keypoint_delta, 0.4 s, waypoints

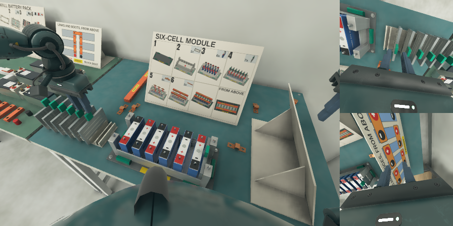R 377 260 225, 0 100 0, 91 0 -42, 33. L -281 347 346, 1 100 0, -94 1 35, 27. Base. Head -5 47. Camera 492, 0 73 68, 100 0 0

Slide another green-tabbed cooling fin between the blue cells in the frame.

R500500500 L500539499500500501500500502 B500500500
